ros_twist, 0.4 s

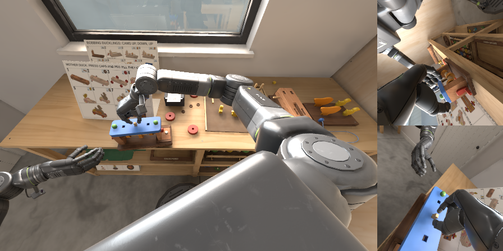R 452 31 153, 1 1 -100, 35 94 1, 9, tips 16 29 125, 16 63 126, 6 45 64, -10 42 57, -22 41 52. L 415 223 113, 70 -65 -31, 70 71 10, 59, tips 15 -10 124, 22 -84 125, 4 -84 125, -12 -85 122, -27 -86 109. Base. Head -27 55. Camera 65 -31 602, 49 -26 -83, -46 -89 1

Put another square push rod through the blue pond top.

right_twist: {linear: {x: 0.001, y: -0.145, z: 0.098}, angular: {x: 0.00, y: 0.00, z: -0.04}}
right_gripper: {position: 0.013}
right_thumb: {thumb_x: -0.001, thumb_y: -0.004, thumb_z: 0.000}
right_index: {index_x: 0.000, index_y: 0.002, index_z: 0.000}
right_middle: {middle_x: 0.000, middle_y: -0.003, middle_z: 0.019}
right_ring: {ring_x: 0.000, ring_y: -0.008, ring_z: 0.012}
right_little: {little_x: 0.002, little_y: -0.006, little_z: 0.012}
left_twist: {linear: {x: 0.000, y: 0.000, z: 0.000}, angular: {x: 0.00, y: 0.00, z: 0.00}}
left_gripper: {position: 0.059}
left_thumb: {thumb_x: 0.000, thumb_y: 0.000, thumb_z: 0.000}
left_index: {index_x: 0.000, index_y: 0.000, index_z: 0.000}
left_middle: {middle_x: 0.000, middle_y: 0.000, middle_z: 0.000}
left_ring: {ring_x: 0.000, ring_y: 0.000, ring_z: 0.000}
left_little: {little_x: 0.000, little_y: 0.000, little_z: 0.000}
cmd_vel: {linear: {x: 0.000, y: 0.000}, angular: {z: 0.000}}
head: {pan: 0.00, tilt: 0.00}
